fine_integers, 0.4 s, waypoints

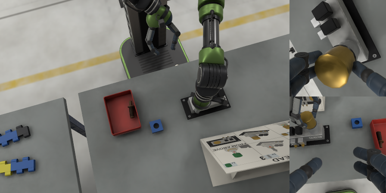R 434 -90 260, 62 -5 -79, -8 -100 0, 46, tips 0 -32 145, 12 31 147, -12 31 146. L 622 -5 135, -28 24 -93, 71 -60 -37, 41, tips 0 28 144, 12 -30 146, -12 -30 146. Base. Camera 868 -265 1044, -34 5 -94, 33 94 -6
43404,-8987,25987,29445,-1219,10172,4560,0,-3185,14511,1152,3090,14671,-1152,3079,14614,62209,-496,13454,-25284,-11787,2236,4092,0,2809,14403,1151,-3003,14627,-1151,-2983,14628,0,0,0

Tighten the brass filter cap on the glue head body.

43370,-9005,25996,29438,-1215,10176,4553,0,-3192,14507,1152,3099,14665,-1151,3102,14615,61857,-594,13473,-27581,987,-150,2574,0,-367,13121,1151,-127,13728,-1152,-201,13731,15,7,1
